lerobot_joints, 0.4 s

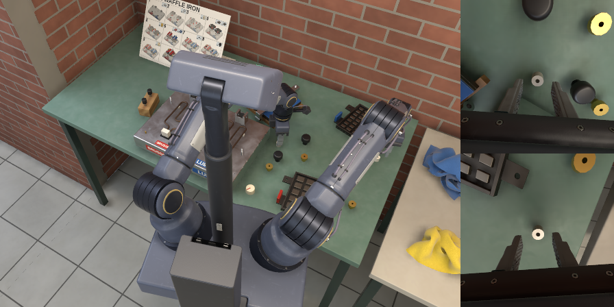R joints 20 57 -12 59 -9 56 -20, 567 -454 868, 0 0 -100, -4 -100 0, 44. L joints -23 76 7 57 -30 59 -34, 561 -79 868, 0 0 -100, -98 -22 0, 42. Torso joints 580. Base. Camera -486 -137 2096, 60 15 -79, 22 -98 -1
{"right_j1.pos": 20.4, "right_j2.pos": 57.1, "right_j3.pos": -12.4, "right_j4.pos": 59.2, "right_j5.pos": -9.1, "right_j6.pos": 55.5, "right_j7.pos": -19.5, "right_grip.pos": 40, "left_j1.pos": -23.2, "left_j2.pos": 76.4, "left_j3.pos": 7.4, "left_j4.pos": 57.0, "left_j5.pos": -30.0, "left_j6.pos": 59.3, "left_j7.pos": -33.7, "left_grip.pos": 38, "t1.pos": 580.5, "forward.pos": 0.0, "left.pos": 0.0, "turn_left.pos": 0.0}

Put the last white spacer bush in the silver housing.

{"right_j1.pos": 21.0, "right_j2.pos": 58.4, "right_j3.pos": -12.3, "right_j4.pos": 59.2, "right_j5.pos": -9.0, "right_j6.pos": 53.9, "right_j7.pos": -19.7, "right_grip.pos": 40, "left_j1.pos": -22.9, "left_j2.pos": 77.5, "left_j3.pos": 7.2, "left_j4.pos": 57.0, "left_j5.pos": -30.2, "left_j6.pos": 58.1, "left_j7.pos": -33.5, "left_grip.pos": 38, "t1.pos": 580.4, "forward.pos": 0.0, "left.pos": 0.0, "turn_left.pos": 0.0}
